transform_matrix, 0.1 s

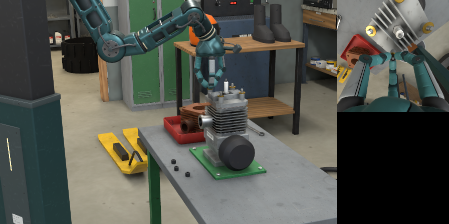R 358 -357 258, -1 0 -100, -92 39 1, 10, tips 0 -13 150, 11 7 151, -11 7 152. Base. Camera -1030 -1163 664, 78 55 -30, 57 -82 -3
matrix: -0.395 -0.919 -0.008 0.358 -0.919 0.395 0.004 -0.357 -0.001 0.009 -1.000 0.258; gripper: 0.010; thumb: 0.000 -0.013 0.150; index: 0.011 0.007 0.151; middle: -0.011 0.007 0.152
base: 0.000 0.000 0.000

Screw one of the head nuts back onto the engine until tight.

matrix: -0.458 -0.889 -0.008 0.358 -0.889 0.458 0.005 -0.356 -0.001 0.009 -1.000 0.258; gripper: 0.011; thumb: 0.000 -0.014 0.150; index: 0.012 0.007 0.151; middle: -0.012 0.006 0.151
